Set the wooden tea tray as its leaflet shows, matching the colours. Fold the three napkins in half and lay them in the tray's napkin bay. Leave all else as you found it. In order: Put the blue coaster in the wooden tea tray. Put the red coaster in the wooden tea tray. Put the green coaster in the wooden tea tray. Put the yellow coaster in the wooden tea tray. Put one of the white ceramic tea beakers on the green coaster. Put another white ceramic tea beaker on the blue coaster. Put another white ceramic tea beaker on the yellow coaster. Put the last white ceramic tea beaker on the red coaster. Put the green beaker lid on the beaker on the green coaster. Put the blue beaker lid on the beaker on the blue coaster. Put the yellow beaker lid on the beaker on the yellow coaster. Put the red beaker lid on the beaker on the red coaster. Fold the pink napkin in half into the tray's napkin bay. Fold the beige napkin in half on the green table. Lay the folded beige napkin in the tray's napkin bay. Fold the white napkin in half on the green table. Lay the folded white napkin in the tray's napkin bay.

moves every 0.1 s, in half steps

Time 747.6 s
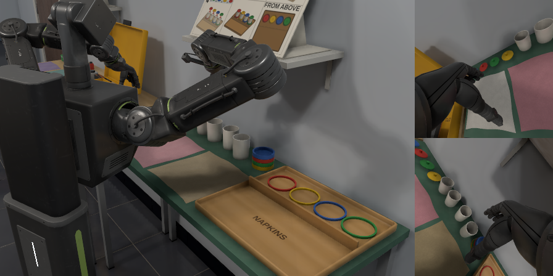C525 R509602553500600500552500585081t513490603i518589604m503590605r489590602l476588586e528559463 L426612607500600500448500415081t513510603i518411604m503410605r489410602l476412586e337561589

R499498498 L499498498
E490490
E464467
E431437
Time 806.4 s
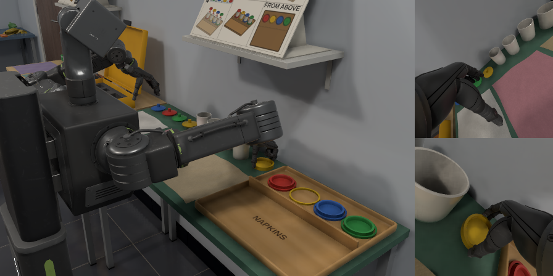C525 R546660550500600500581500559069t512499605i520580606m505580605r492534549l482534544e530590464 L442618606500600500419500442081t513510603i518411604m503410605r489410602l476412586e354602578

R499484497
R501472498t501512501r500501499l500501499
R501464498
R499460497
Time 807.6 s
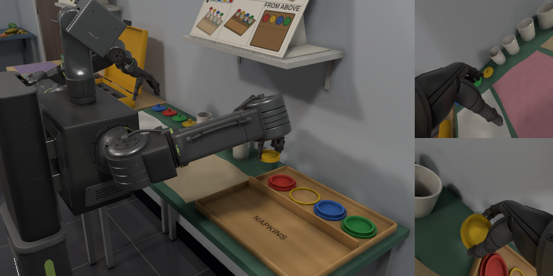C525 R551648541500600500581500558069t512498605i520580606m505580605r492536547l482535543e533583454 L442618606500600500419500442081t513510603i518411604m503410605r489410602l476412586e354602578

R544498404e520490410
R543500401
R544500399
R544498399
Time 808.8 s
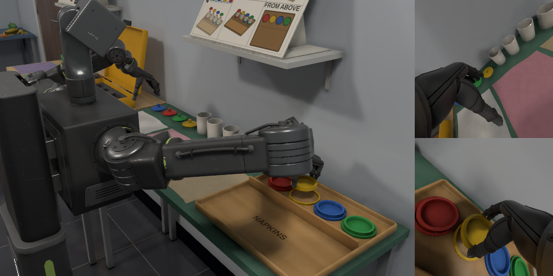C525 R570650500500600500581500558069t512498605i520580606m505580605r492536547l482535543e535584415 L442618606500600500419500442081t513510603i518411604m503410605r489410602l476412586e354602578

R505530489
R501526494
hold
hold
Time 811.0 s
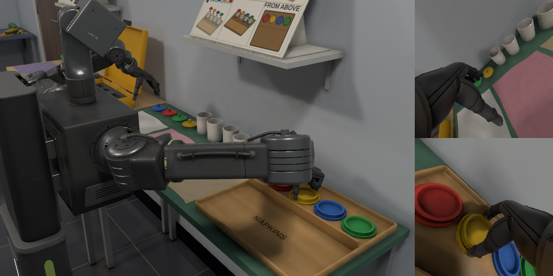C525 R571658499501600500581499559069t512498605i520580606m506580605r492536547l482535543e536588415 L442618606500600500419500442081t513510603i518411604m503410605r489410602l476412586e354602578

hold
Rt500506501i499497500m500496500
Rt500499500i500499500m500499500
Ri500501500m500501500
Rt500499500i500502500m500502500
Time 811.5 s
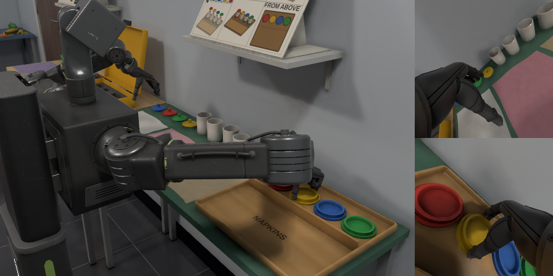C525 R570658499501600500581499559072t512496604i520581606m506580605r492536547l482535543e536588415 L442618606500600500419500442081t513510603i518411604m503410605r489410602l476412586e354602578

Rt500499500i500502500m500503500
Rt500498500i500503500m500504500
Rt500494499i500505499m500510500r500499503l500499503
Ri500505499l500499502
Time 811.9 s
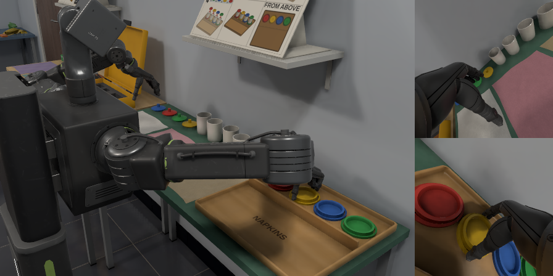C525 R571658499500600500581500559081t512492604i520585606m506588605r492536548l482535544e536588415 L442618606500600500419500442081t513510603i518411604m503410605r489410602l476412586e354602578

Ri500504499m500505500r500498506l501498505
Rr500500503l500499503
Rm500499500r500500503l500500503
Ri500501500r500500502l500500501
Rl500500501
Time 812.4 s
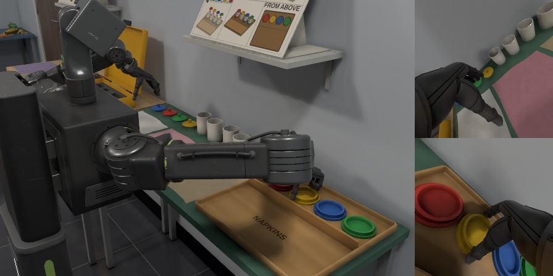C525 R571658499500600500581500559081t512490603i520588605m506590605r492534554l482533548e536588415 L442618606500600500419500442081t513510603i518411604m503410605r489410602l476412586e354602578

Rl500500501
Rr500500501
Rr500499502l501499502
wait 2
R498490499
R498478499
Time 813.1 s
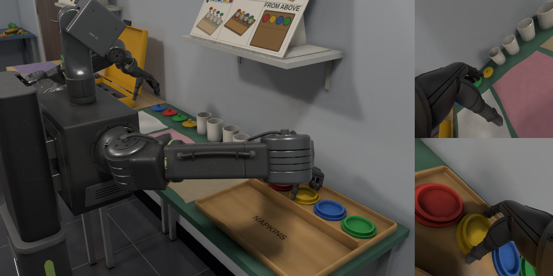C525 R570657499500600500581500559081t512490603i520588605m506590605r492533556l482532550e536588415 L442618606500600500419500442081t513510603i518411604m503410605r489410602l476412586e354602578

R498460499
R498446499
R494440504e495470498
R490440513
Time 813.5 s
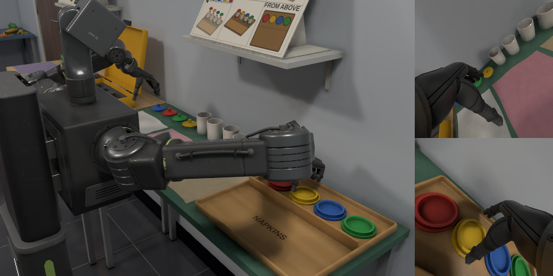C525 R570650499501600500581499559081t512490603i520588605m506590605r492533556l482532550e535585414 L442618606500600500419500442081t513510603i518411604m503410605r489410602l476412586e354602578

R477450532499500502500
R466458553
R453468573
R444472587e504476580
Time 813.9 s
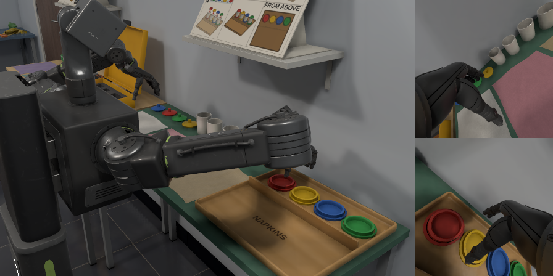C525 R566644506500600500581500559081t512490603i520588605m506590605r492533556l482532550e535581420 L442618606500600500419500442081t513510603i518411604m503410605r489410602l476412586e354602578

R439476594e500474590
R436476596
R435476598
R435476598
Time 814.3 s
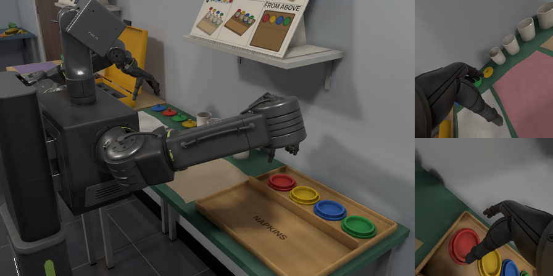C525 R556640522500600499581501559081t512490603i520588605m506590605r492533556l482532550e535577434 L442618606500600500419500442081t513510603i518411604m503410605r489410602l476412586e354602578

R437478599
R435480598e478488600
R435482598e472492604
R435486598e467494601
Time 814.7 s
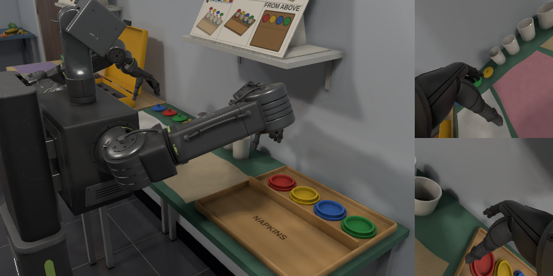C525 R545636540499600499581501559081t512490603i520588605m506590605r492533556l482532550e532575450 L442618606500600500419500442081t513510603i518411604m503410605r489410602l476412586e354602578

R437492599e462502601
R437494599503500499500
R438498597
R439498594
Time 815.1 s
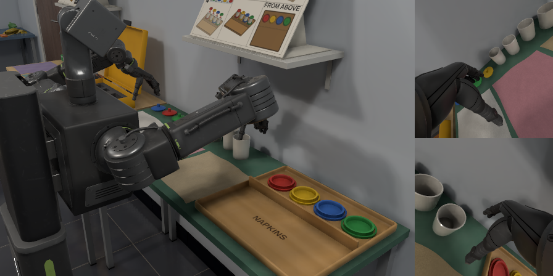C525 R536636554500600499581501559081t512490603i520588605m506590605r492533556l482532550e526576466 L442618606500600500419500442081t513510603i518411604m503410605r489410602l476412586e354602578

R449502582
R458504567
R473512543
R485518520e482510527
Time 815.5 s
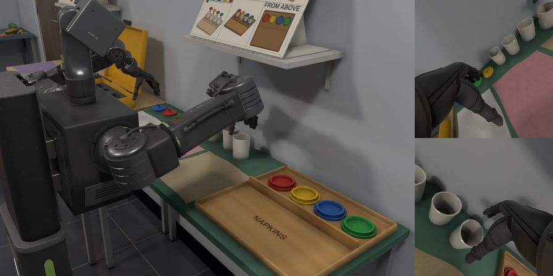C525 R529637567500600500581501559081t512490603i520588605m506590605r492533556l482532550e519579477 L442619606500600500419500442081t513510603i518411604m503410605r489410602l476412586e354602578

hold
R498508499
hold
hold
hold
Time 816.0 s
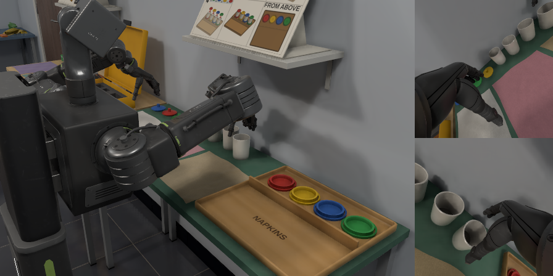C525 R528639568500600500581500559081t512490603i520588605m506590605r492533556l482532550e518580479 L442618606500600500419500442081t513510603i518411604m503410605r489410602l476412586e354602578

hold
hold
R500498496
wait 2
R502506496t501502501i500498501m500497500
R502512496t501504501m500498500r500500499l500500499
R502522496t500508502i500496501m500496500r500500498l500500498
R499528497t500502501i499500500m500499500r499500500l500501500
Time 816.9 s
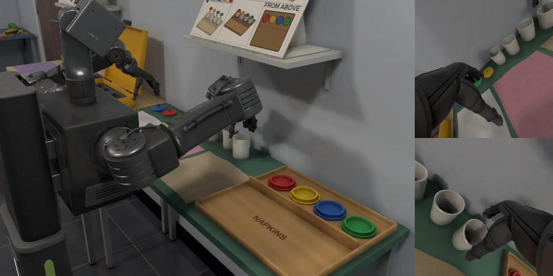C525 R529640567500600500581500559080t513494604i520586605m506587605r492533555l482532550e519581479 L442618606500600500419500442081t513510603i518411604m503410605r489410602l476412586e354602578

R499530497t500499500i500501500m500499500l500500501
R499530497r500500501l500500501
R499528497
R499524497
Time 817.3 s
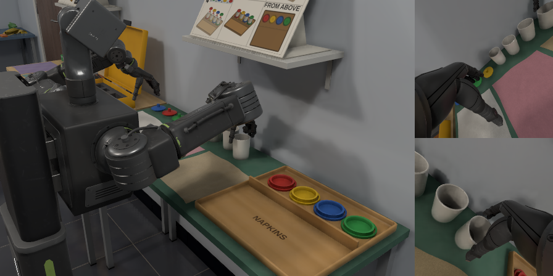C525 R529645567500600500581500559081t513493604i520586605m506586605r492533556l482533550e519583479 L442618606500600500419500442081t513510603i518411604m503410605r489410602l476412586e354602578

R499516497
hold
hold
hold
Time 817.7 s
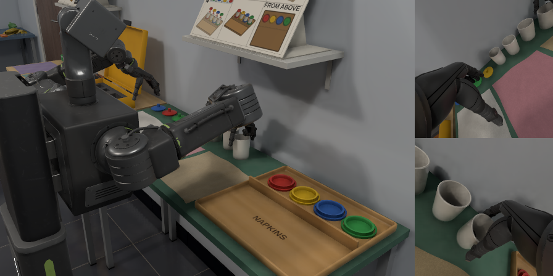C525 R529647567500600500581500559081t513493604i520586605m506586605r492533556l482533550e519585479 L442618606500600500419500442081t513510603i518411604m503410605r489410602l476412586e354602578

hold
Rt500505500i500496500m500495500
Ri500496500
Rt500505500i500497500m500495500
Rt500504500i500503499m500495500
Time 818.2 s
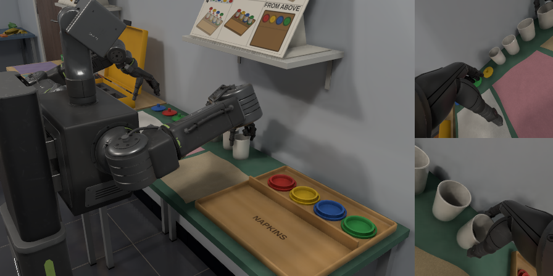C525 R529647567500600500581500559070t513498605i520580607m506581605r492533556l482533550e519585479 L442618606500600500419500442081t513510603i518411604m503410605r489410602l476412586e354602578

Rt500505500i500507498m500495500
Rt500505500m500495500
Rt500505500m500495500
Rt500505500m500495500
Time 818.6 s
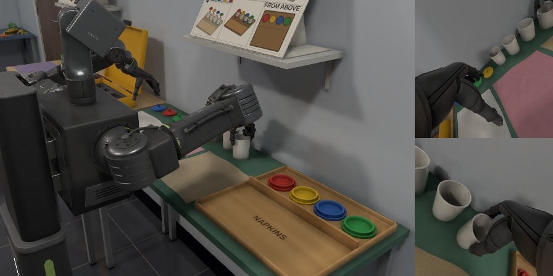C525 R529647567500600500581500559064t513504605i519585606m505575605r492533556l482533550e519585479 L442618606500600500419500442081t513510603i518411604m503410605r489410602l476412586e354602578

Rt500505500m500495500
Rt500501500m500499500
Rt500506500i500499500m500497500r500500499l500500499
Rt500512500i500496501m500494499r500500497l500500498
Rt500516499i500494501m500492499l501500498
Rl501500498
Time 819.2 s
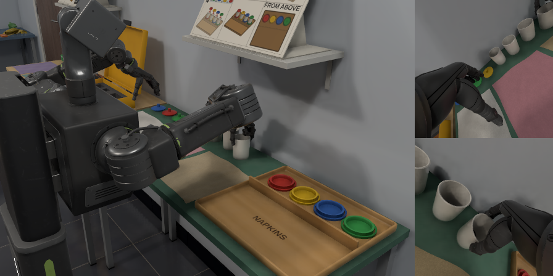C525 R529647567500600500581500559058t513506605i519580607m505574605r492533553l482533548e519585479 L442618606500600500419500442081t513510603i518411604m503410605r489410602l476412586e354602578

Rt500515499m500491499r500500498l501501498
Rr500500498
Rr500500498l500500498
Rr500500498l500500498
hold
Rr500500498l500500498
hold
R500494496
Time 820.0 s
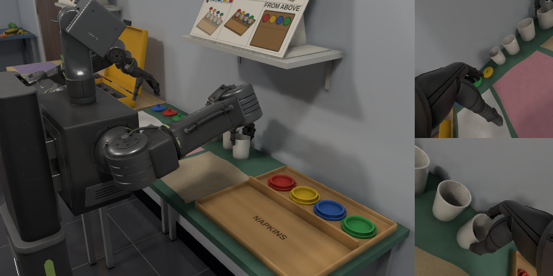C525 R529647567500600500581500559058t513506605i520580607m505573605r492533549l482533544e519585480 L442618606500600500419500442081t513510603i518411604m503410605r489410602l476412586e354602578

R500484496t501516499r500501499l500501499
R499472497
R499460497
R502454496
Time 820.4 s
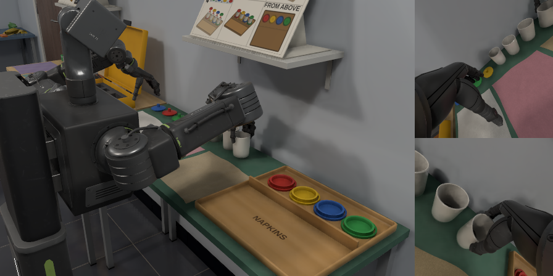C525 R529644567500600500581500559058t513506605i520580607m505573605r492534548l482534543e519583479 L442618606500600500419500442081t513510603i518411604m503410605r489410602l476412586e354602578

R503454493500502500500r499501499l500501499
R509460484
R517468470e511476479
R527478453e524478460
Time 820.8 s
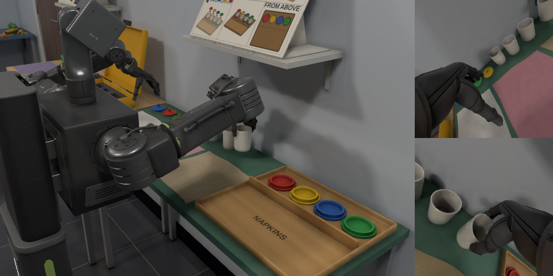C525 R529639566500600500581500558058t513506605i520580607m505573605r491535547l482535543e520580477 L442619606500600500419500442081t513510603i518411604m503410605r489410602l476412586e354602578

R540488434e534480443
R549494419e542486429
R555498410e542486420
R558496408
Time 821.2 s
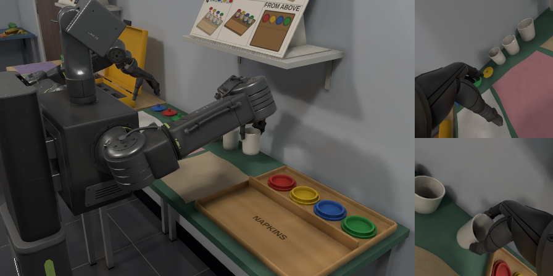C525 R537637555500600500581500558058t513506605i520580607m506573605r491535547l482535542e526576466 L442618606500600500419500442081t513510603i518411604m503410605r489410602l476412586e354602578

R558498408
R559498406
R559498406
R559498406e524500410
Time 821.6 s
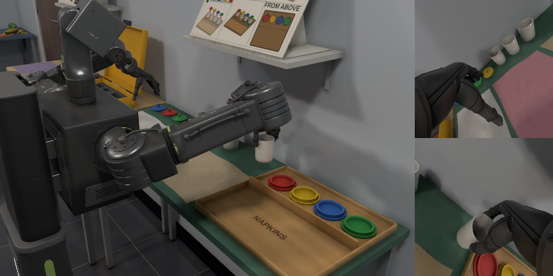C525 R547637540500600500581500558058t513506605i520580607m505573605r491535547l482535542e532576451 L442618606500600500419500442081t513510603i518411604m503410605r489410602l476412586e354602578

R559498406e519500412
R558498408e514500414
R558498408
R558498408
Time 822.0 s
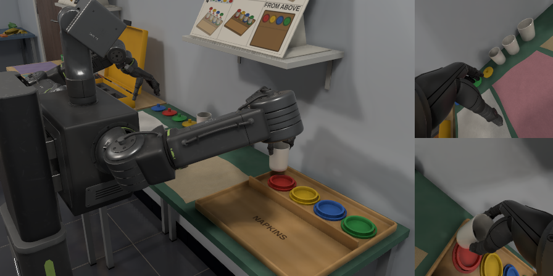C525 R556637526500600500581500558058t513506605i520580607m505573605r491535547l482535542e535576437 L442619606500600500419500442081t513510603i518411604m503410605r489410602l476412586e354602578

R557498405i499500500r500501500
R557500405
R557498405e498512420
R558498408e494510425
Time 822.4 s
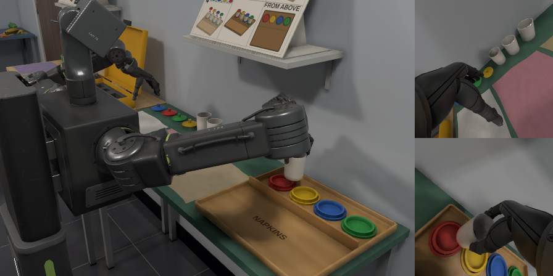C525 R565637511500600500581500558058t513507605i519581607m505574605r491536547l482535542e535578423 L442618606500600500419500442081t513510603i518411604m503410605r489410602l476412586e354602578

R558498408e491512426
R558498408e489514430
R559498406e488516433
R559498406e486516437
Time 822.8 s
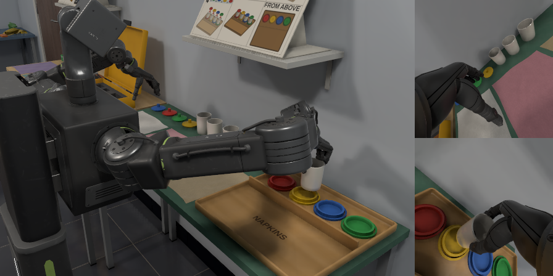C525 R575637496500600500581500558058t513507605i519581607m505574605r491536547l482535542e534580411 L442618606500600500419500442081t513510603i518411604m503410605r489410602l476412586e354602578

R558500408498500499500e484518441
R556498407e484516447
R558498408
R556498407t499514499i501499500
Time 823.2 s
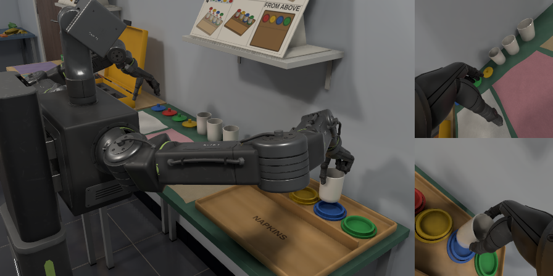C525 R583637484500600500581500558058t513507605i519581607m505574605r491536547l482535542e531583401 L442618606500600500419500442081t513510603i518411604m503410605r489410602l476412586e354602578

R558498408
R555498410
R551498418
R540502433
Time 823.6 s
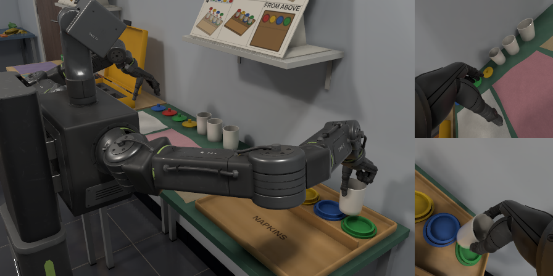C525 R594637467500600500581500558058t512507605i520580607m506574605r491536547l482535542e528586395 L442618606500600500419500442081t513510603i518411604m503410605r489410602l476412586e354602578

R530508452
R517516470
R509520484
R501518494e503500503
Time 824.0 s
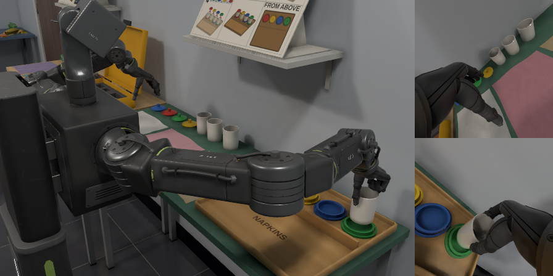C525 R598639461500600500581500558058t512507605i520580607m506574605r491536547l482535542e528588393 L442618606500600500419500442081t513510603i518411604m503410605r489410602l476412586e354602578

R499512497t501515499e501496503
hold
hold
hold
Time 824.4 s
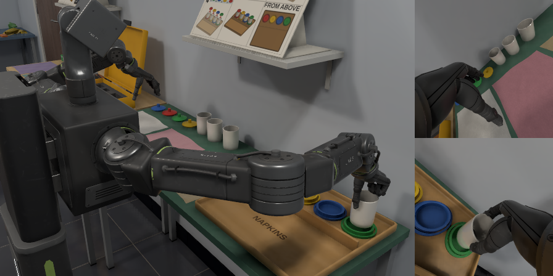C525 R598641461500600499581500558058t513507605i520580607m506574605r491536547l482535542e528588393 L442618606500600500419500442081t513510603i518411604m503410605r489410602l476412586e354602578

R498498499
hold
hold
hold
R497498501
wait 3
R496502498
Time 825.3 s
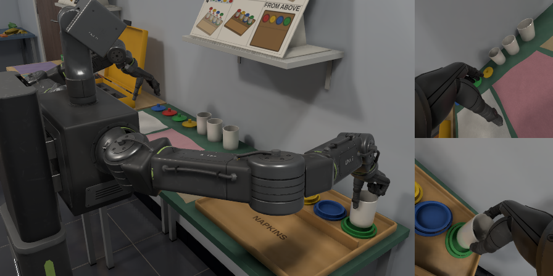C525 R598641461500600499581500558058t513507605i520580607m506574605r491536547l482535542e528588393 L442618606500600500419500442081t513510603i518411604m503410605r489410602l476412586e354602578

R496506498
R496510498
R496512498502498501500t502515499i499500500
R496512498
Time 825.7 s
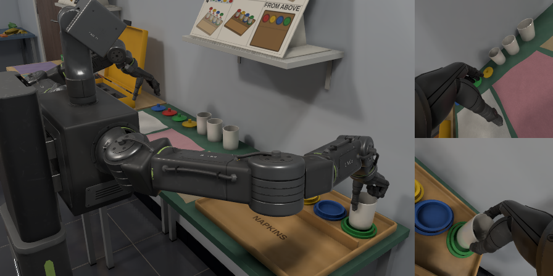C525 R597643461500600500581500559058t513507605i519581607m506574605r491536547l482535542e528588393 L442618606500600500419500442081t513510603i518411604m503410605r489410602l476412586e354602578

R497514497
R497512497
R499512497
R498508499
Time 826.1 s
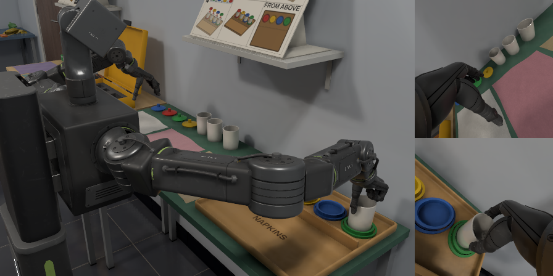C525 R597645461500600500581500559058t514507605i519581607m505574605r491536547l482535542e528589393 L442618606500600500419500442081t513510603i518411604m503410605r489410602l476412586e354602578

hold
Rt499514499
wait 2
Rt499507500m500495500
Rt501500500i500501500m500499500
Rt500499500m500501500
Rt500499500i500502500m500502500
